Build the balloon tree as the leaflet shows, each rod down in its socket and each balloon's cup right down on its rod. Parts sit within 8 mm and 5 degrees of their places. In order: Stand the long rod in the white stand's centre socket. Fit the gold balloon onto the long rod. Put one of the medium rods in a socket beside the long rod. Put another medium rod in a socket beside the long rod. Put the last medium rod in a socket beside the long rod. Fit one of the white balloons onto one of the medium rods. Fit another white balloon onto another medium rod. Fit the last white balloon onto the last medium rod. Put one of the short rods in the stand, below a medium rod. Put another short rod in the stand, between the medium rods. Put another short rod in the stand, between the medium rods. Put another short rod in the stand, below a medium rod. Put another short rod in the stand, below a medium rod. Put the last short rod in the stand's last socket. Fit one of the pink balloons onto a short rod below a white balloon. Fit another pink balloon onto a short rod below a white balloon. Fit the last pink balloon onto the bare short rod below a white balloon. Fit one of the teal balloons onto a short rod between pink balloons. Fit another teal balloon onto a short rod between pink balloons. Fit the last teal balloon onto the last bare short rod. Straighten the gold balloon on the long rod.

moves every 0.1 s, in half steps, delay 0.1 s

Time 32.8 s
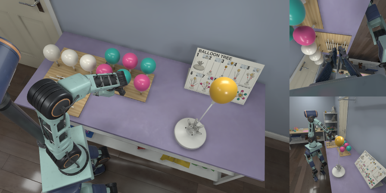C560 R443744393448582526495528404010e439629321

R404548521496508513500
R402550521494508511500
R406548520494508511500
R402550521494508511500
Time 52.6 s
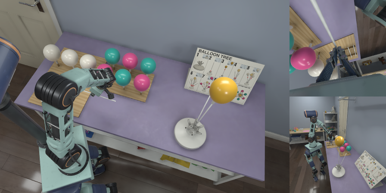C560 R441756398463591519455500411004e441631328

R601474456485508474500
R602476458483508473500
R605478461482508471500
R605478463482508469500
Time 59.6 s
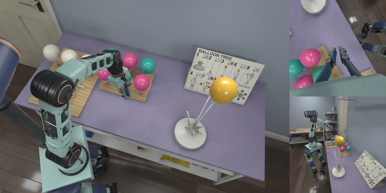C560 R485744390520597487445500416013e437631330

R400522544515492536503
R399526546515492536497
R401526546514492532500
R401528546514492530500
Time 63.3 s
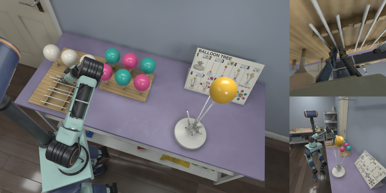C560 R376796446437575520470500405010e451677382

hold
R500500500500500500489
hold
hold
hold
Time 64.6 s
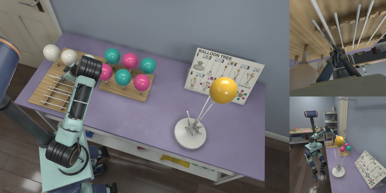C560 R379788444438576520471501404004e450671379

R573448443503494483500
R582456437502492481500
R584464437502492479500
R587470436502492479500
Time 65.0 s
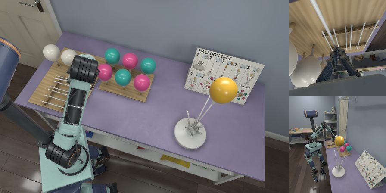C560 R395777432447582520475508403004e451654365

R589472436502492479500
R589474436502492479500
R589474436502492479500
R590476438504494481500
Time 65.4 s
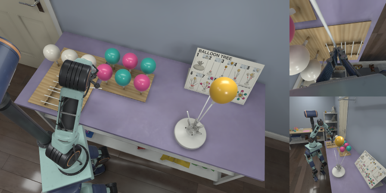C560 R414771418459589521482514403004e449642350

R594478439504494481500
R595478441504494481500
R593478441504492479500
R595478441504492481500
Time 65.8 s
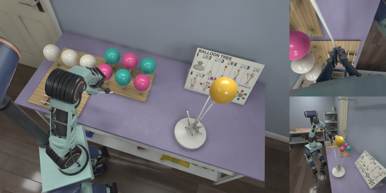C560 R431766406469592523488520403004e445634334

R595480443504494481500
R595480445504494481500
R597480445504494481500
R598480447505494483500
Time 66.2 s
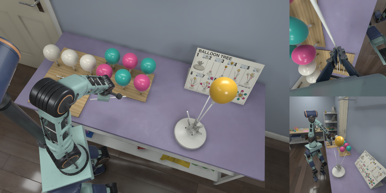C560 R454761392483595527497526404004e440629322

R600482448507494482500
R598482448507494482500
R600480448507494482500
R602480448507494482500
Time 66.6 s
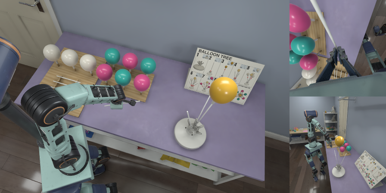C560 R475756380493595531505532405004e437628315

R600482448507494482500
R600482450506494480500
R600484450504496481500
R598484450504496481500
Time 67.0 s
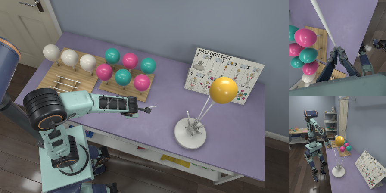C560 R495753371502593536513536407004e438628312

R600484450506494480500
R596484449506494480500
R600484448506496480500
R600484450506496480500
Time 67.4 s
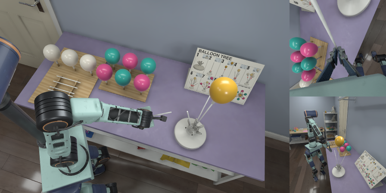C560 R519749358514590541523538410004e443628310

R603484452506496478500
R601484454506496478500
R601484456506496478500
R605484461506494477500e550518476
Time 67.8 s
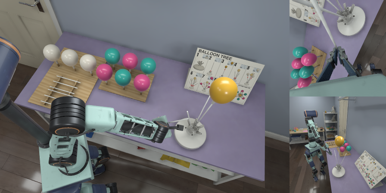C560 R541745347526585546532538413004e453631308

R606486467506494477500e552522474
R605486476506496477500e554526475
R609486483505496475500
R612486491505496475500
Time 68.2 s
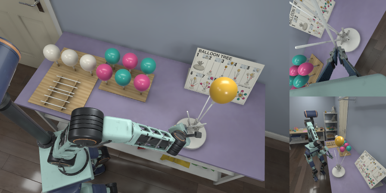C560 R564742341537578551542535416004e465636303

R608486500508496476500
R593488508506496478500
R578490513504496481500
R554494516504498487500
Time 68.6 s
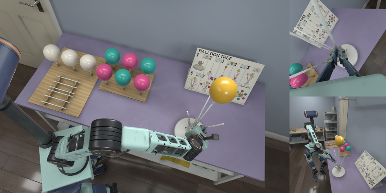C560 R586740340547569555551531419004e478644298

R533496512502500491500
R514498508
hold
hold
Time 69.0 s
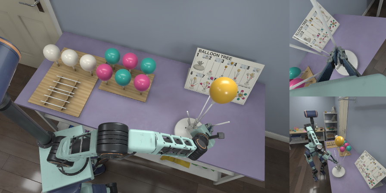C560 R592740342550566557553529420004e482648297

hold
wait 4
R498506502
R496514503
R494522503500500498500
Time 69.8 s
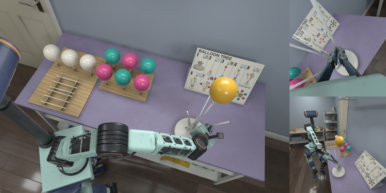C560 R592740342550566557553529420004e482648297

R495524505
R495522505
R497520505
R495522507
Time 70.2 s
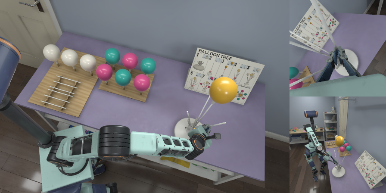C560 R591745343550565556553528420004e484649296

R495526507
R495530507
R495528507
R497524507
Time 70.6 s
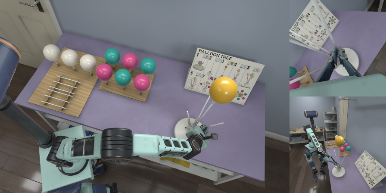C560 R590751345550565557553528420004e486651295

R496516503
R498508502
hold
hold
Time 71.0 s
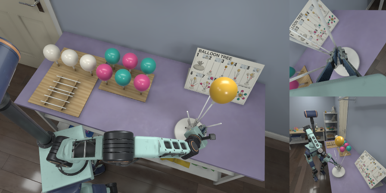C560 R589753345551565557553528420004e487652293

R500504502500498502511
hold
R498504502500500500500
hold
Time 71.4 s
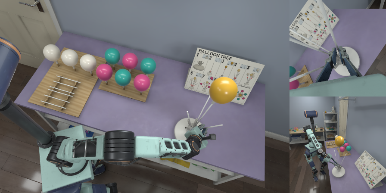C560 R589754346550565557553529421017e487652294

R495494495
R492488489
R484478481
R476468472
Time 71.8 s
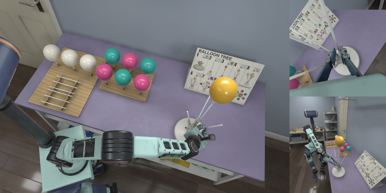C560 R588752344550565557553529420017e486651293

R463458468498498500500
R447450469496496503500
R431448481493492505500
R416452500487488507500
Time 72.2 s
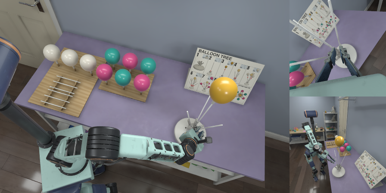C560 R579743337549567556554528421017e476644293

R407460522483486509500
R402468539482484510500
R406478551482482510500
R409486558482482510500
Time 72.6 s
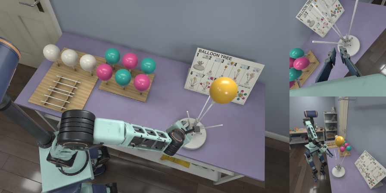C560 R559734343539575553561522424017e460634300

R409492565482482510510
R411494568481482508500
R416496569481482508526
R418500571481482506500
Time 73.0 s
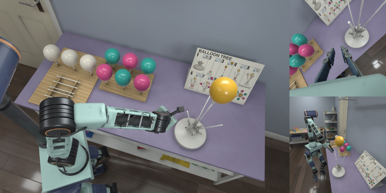C560 R539732357528584546569515429031e447629306

R419502575482482503524
R421502574482484501500
R423504574484484499529
R423506574485484499500
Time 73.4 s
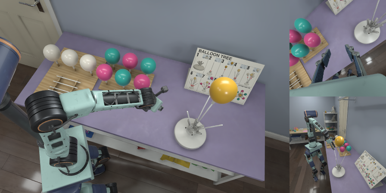C560 R522732373522591536577506437064e439628310

R423508576485484497528
R423508576487484494500
R425510574488486492533
R423512574490486492500
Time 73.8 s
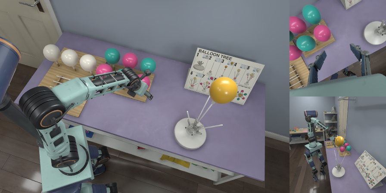C560 R505734389522593529584497446102e436628313

R421514576492484489516
R422516572494484489500
R420516570496484489500
R418518569498484488500
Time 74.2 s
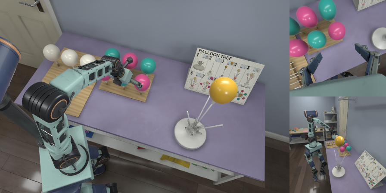C560 R488737405527593525589486457124e437628318

R417518565500486488500
R413520564500484490500
R412520560502482489500
R413520557504482491500
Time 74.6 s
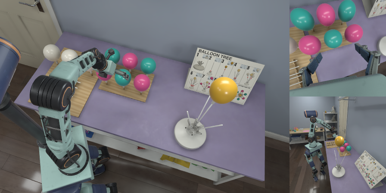C560 R470742420532591527592477468124e438630326

R411520554504482491500
R408522552506482491500
R408524550509480492500
R408524550511480492500
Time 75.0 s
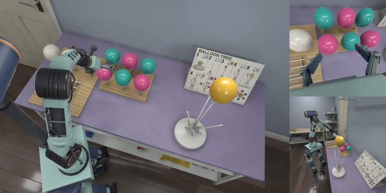C560 R450746432535587535594471480124e437633336

R409524548515478491500
R408528548518476490500
R415528543520476490500
R424528539522474490500
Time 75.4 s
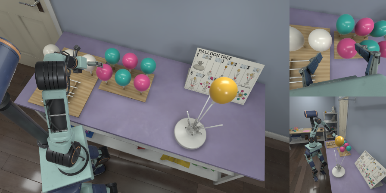C560 R430752443534579551593465492124e432637346

R443524531523478492500
R459520522521482492500
R474512515515486495500
R485508509512490498500
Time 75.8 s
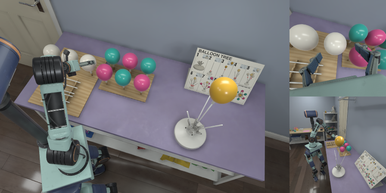C560 R418757449530568567591459501124e426641354

R495504505
hold
R500500500
hold
hold
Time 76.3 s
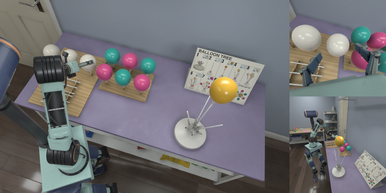C560 R417758450529565570591458502124e426642356

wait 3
R504512511500498498500
R508524523501496496500
R515536536501496496500
R519540543499498496500
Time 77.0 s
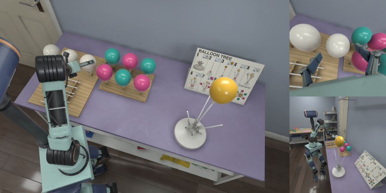C560 R418761453529565570590457503124e426644359

R519540543
R513532536
R508518521
R503506507
